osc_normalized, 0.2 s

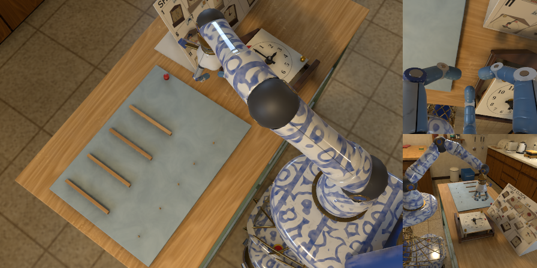R 555 -102 128, -1 -3 -100, -30 -95 3, 30, tips 0 -23 133, 20 11 133, -20 11 133. Base. Camera 209 405 1213, 22 -28 -93, -82 -57 -3

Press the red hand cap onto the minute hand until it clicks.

[0.190, 0.195, -0.026, 0.008, -0.011, 0.126, 0.58, 0.000, 0.000, 0.000, 0.000, 0.000, 0.000, 0.000, 0.000, 0.000, 0.000, 0.000, 0.000]
